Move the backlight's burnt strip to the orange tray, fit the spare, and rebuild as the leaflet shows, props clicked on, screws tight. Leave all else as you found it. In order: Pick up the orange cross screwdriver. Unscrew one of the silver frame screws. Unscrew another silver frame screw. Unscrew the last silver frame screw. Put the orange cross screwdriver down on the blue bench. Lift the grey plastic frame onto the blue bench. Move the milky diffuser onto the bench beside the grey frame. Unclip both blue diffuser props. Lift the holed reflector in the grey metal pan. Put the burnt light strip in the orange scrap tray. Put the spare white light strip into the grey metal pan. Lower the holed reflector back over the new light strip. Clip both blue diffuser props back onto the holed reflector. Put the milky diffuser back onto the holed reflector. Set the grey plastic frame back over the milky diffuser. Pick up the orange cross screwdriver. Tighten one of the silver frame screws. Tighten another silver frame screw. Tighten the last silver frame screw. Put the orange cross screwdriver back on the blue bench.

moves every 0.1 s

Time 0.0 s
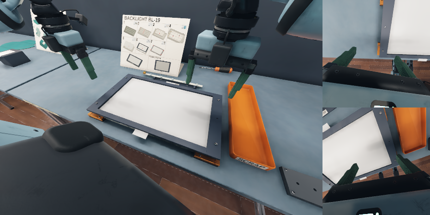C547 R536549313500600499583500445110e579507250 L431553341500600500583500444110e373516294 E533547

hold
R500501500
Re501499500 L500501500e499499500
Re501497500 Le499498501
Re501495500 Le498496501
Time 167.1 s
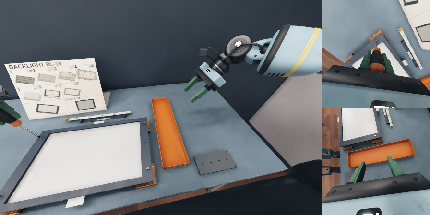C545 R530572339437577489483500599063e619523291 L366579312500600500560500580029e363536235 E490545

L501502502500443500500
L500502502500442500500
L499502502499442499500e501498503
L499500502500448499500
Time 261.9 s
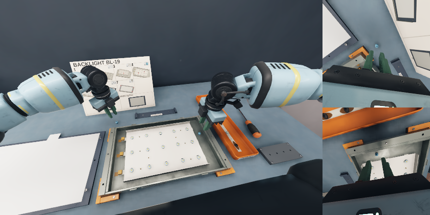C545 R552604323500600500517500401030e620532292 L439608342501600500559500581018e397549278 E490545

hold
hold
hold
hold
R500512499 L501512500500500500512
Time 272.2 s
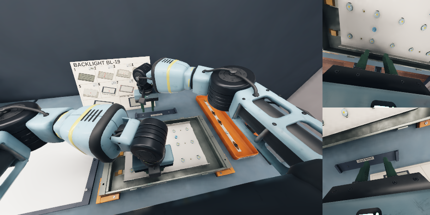C545 R484610354500600499401500483040e548543311 L496610280500600500599500517040e419554288 E490545

hold
hold
hold
hold
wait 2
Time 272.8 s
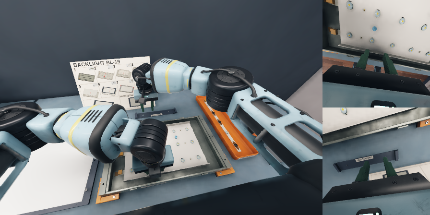C545 R484610355500600500402500483040e546544311 L496610279500600500598500517040e419554288 E490545

hold
R501500500
B500502500
B499504500
R499500500 B499507500
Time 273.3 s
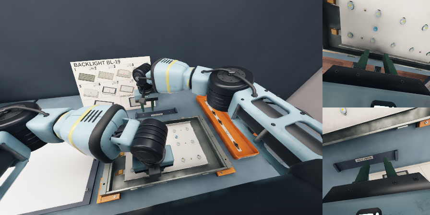C545 R484610355500600500401500483040e547543311 L496610279500600500598500517040e419554288 E490545

B499511500
B499514500
B498516500
B498518500
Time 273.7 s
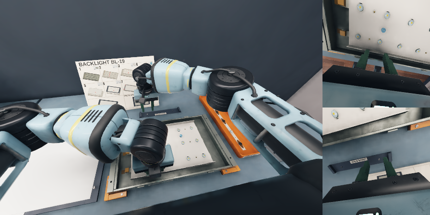C545 R484610355500600500401500483040e548543311 L496610279500600500598500517040e420554288 E490545

B497521500
B497524500
B497526500
B497528500
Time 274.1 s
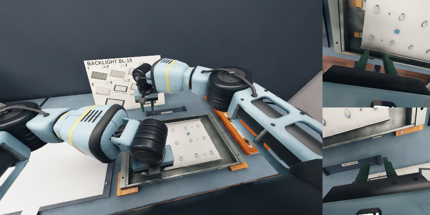C545 R484610355500600500401500483040e547543311 L496610279500600500598500517040e419554288 E490545

B496530500
B496532500
B496534500
B496536500
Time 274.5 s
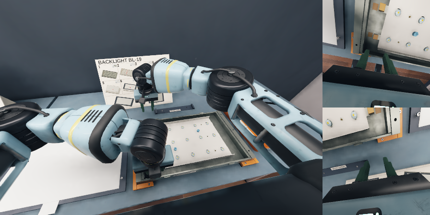C545 R484610355500600500401500483040e548543312 L496610279500600500598500517040e421554288 E490545

B496537500
B496537501
B495538501
B495539500
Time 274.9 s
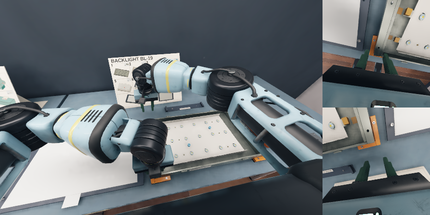C545 R484610355500600500401500483040e548543312 L496610279500600500598500517040e421554288 E490545

B496539500
B496539500
B495540500
B495540500
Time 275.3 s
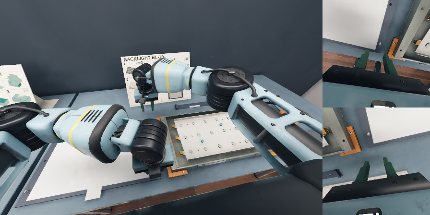C545 R484610355500600500401500483040e549543312 L496610279500600500598500517040e421554288 E490545

B495539500
B496538500
B496537500
B496536500
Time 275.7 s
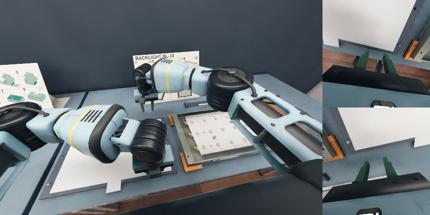C545 R484610355500600500401500483040e548543312 L496610279500600500598500517040e421554288 E490545

B496534500
B496533500
B496531500
B496530500
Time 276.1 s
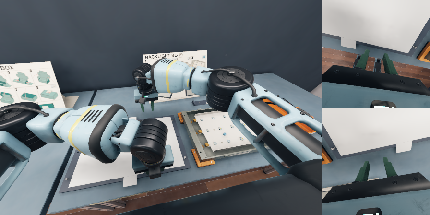C545 R484610355500600500401500483040e548543312 L496610279501600500598499517040e421554288 E490545

B497528500
B497525500
B497522500
B498520500
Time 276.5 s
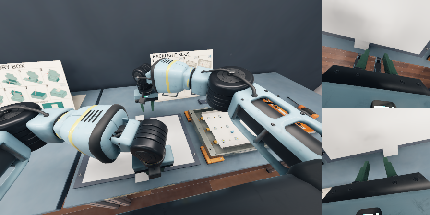C545 R484610355500600500401500483040e548543311 L496610279501600500598500517040e420554288 E490545

B498518500
B498516501
B499513501
B499509500
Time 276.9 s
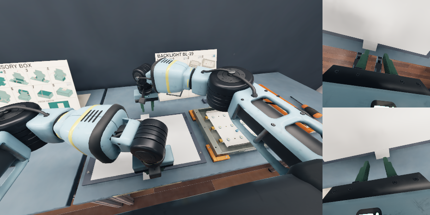C545 R485610355500600500401500483040e547544311 L496610279501600500598499517040e420554288 E490545

B499506499
B499503500
hold
hold
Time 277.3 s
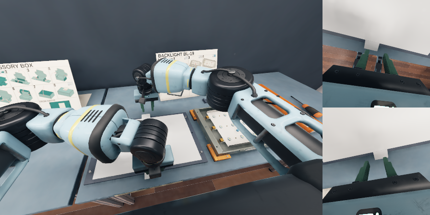C545 R484610355500600500401500483040e547543311 L496610279500600500598500517040e419554288 E490545

hold
R492508502500501500530 L493509497500501500530
R485517504500502500500 L486519493500502501500
R487525503500502500500 L488526494
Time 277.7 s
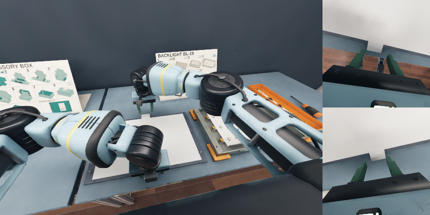C545 R481615356500600500401500485064e542546310 L493616278500600500599500516070e417556287 E490545

R494527502 L494528498500501500500
R499524501 L499524500
R500517501 L500517500
R499509501 L500509500
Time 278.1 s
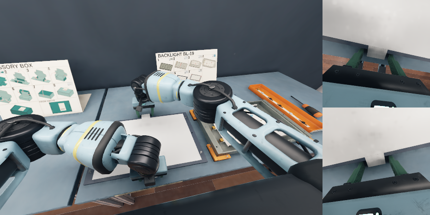C545 R480624356500600500401500485070e538552308 L492625277500600500599500515070e415562285 E490545

L499503500
hold
hold
R501500500500500500460 L500501500500500500460
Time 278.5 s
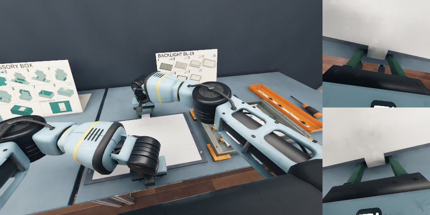C545 R480624356500600500401500485070e537553308 L492625277500600500599500515071e415563285 E490545

R500500500500500500460 L500501500500500500460
R500500500500500500460 L500501500500500500460
R500500500500500500460 L500501500500500500460
R500500500500500500490 L500501500500500500490
R500500500500500500490 L500501500500500500490
R500500500500500500490 L500501500500500500490
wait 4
